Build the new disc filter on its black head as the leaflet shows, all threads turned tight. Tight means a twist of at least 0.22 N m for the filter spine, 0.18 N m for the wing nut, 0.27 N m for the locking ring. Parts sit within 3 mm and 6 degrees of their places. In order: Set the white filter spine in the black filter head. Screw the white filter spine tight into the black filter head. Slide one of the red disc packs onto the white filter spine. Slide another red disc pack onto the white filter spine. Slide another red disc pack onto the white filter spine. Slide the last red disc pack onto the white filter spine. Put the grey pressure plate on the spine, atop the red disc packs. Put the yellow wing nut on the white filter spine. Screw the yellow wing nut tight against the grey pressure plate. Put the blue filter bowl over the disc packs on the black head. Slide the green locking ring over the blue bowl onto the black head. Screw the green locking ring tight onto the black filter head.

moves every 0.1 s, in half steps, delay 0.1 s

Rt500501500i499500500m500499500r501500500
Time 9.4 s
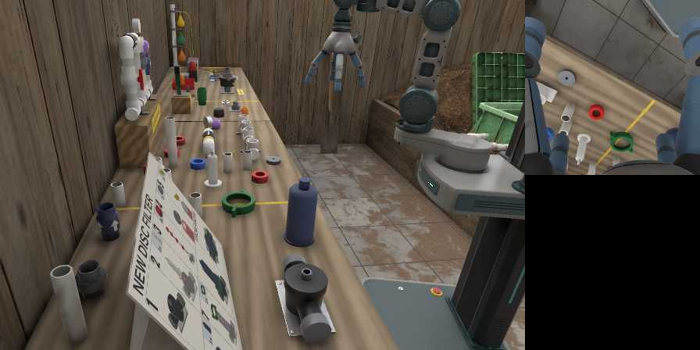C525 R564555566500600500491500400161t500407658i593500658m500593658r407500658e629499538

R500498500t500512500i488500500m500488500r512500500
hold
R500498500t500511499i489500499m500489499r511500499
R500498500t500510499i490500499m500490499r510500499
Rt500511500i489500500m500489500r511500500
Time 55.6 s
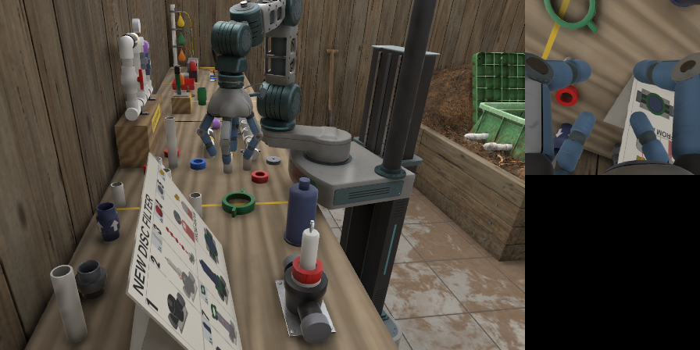C525 R482581462499600498491498400065t500458658i542500658m500542657r458500657e514499526

R460488632502514500500
R460488632502518499500
R460488632502522499500e535500556
R461488630502524499500
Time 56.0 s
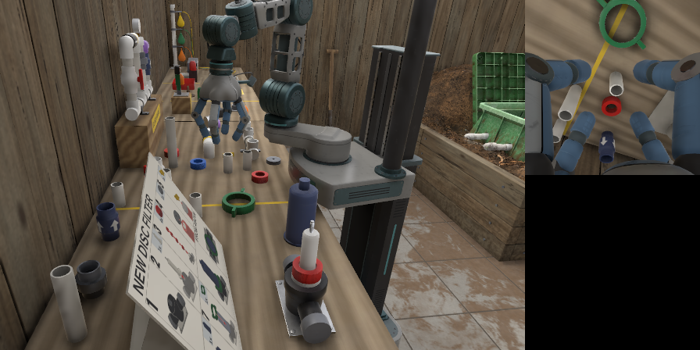C525 R473579490499600499482498402065t500458658i542500658m500542657r458500657e522499543

R458486632502524500500
R453488628502526500500
R447490627502528500500
R443492626500528500500
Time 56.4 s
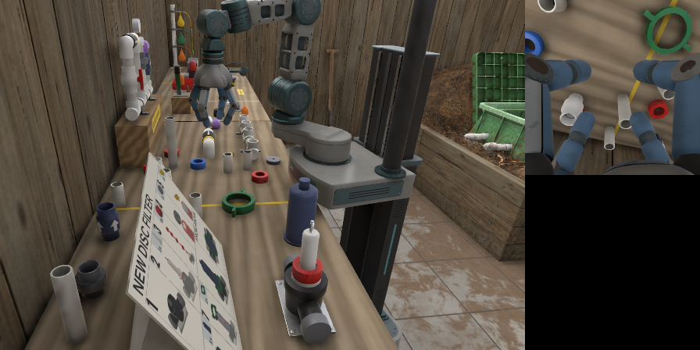C525 R464576517499600499465499406065t500458658i542500658m500542657r458500657e528499550

R436496622502526500500
R429500618502526500500
R421506614502524500500
R416510611502522500500
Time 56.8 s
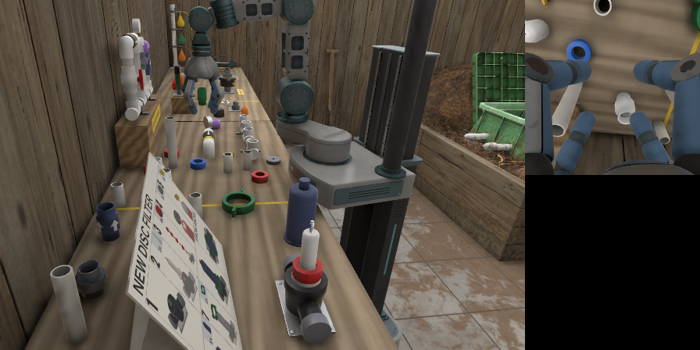C525 R452575543500600499448499415065t500458658i542500658m500542657r458500657e523499551

R411520605502518500500
R406530600502514500500
R406544594501510502500
R410560584501508504500
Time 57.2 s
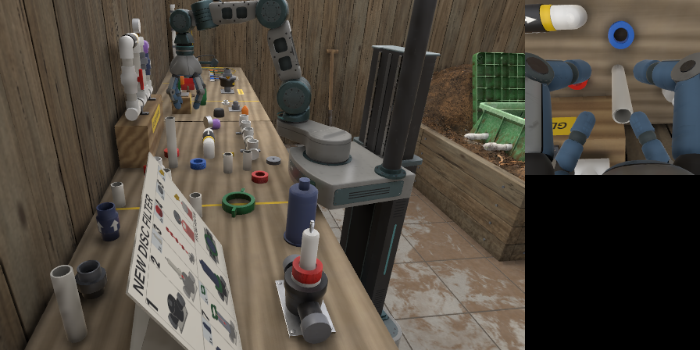C525 R435579565501600499437500422065t500458658i542500658m500542657r458500657e505504556

R420582570500502506500e424554540
R432602557499496510500
R456620536497496514500
R475624518496496517500
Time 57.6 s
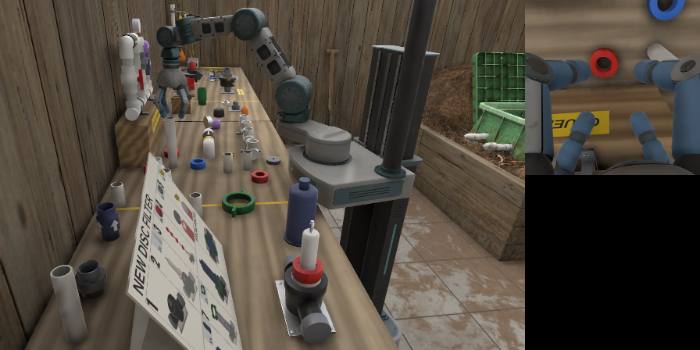C525 R419595581498600498436498423065t500458658i542500658m500542657r458500657e488515564

R489604503
R495576497
R496542493
R497516495500500502500
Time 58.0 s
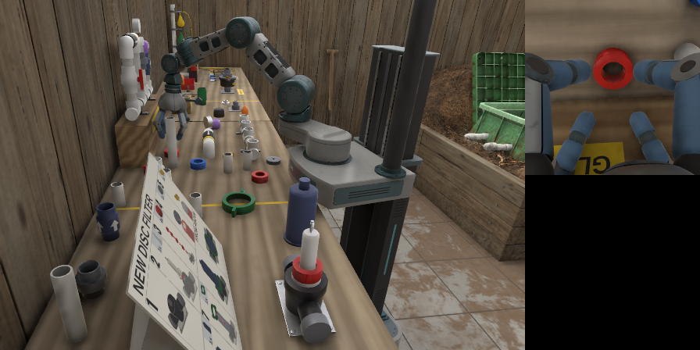C525 R415616584491600496438491422065t500458658i542500658m500542657r458500657e484521569

hold
hold
hold
hold
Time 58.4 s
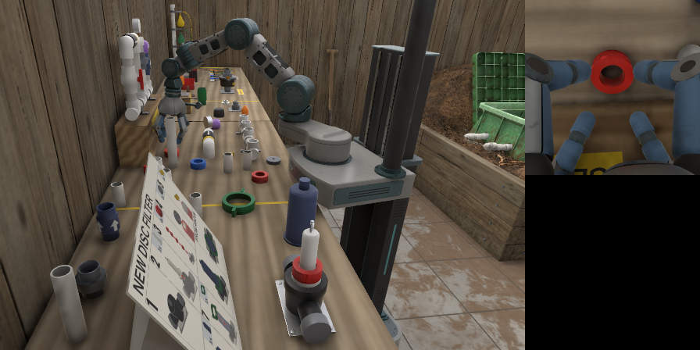C525 R415618584491599496438491422065t500458658i542500658m500542657r458500657e483521569

R499520496
R497542495
R497554495
R498550500t500506499i494500499m500496500r504500500
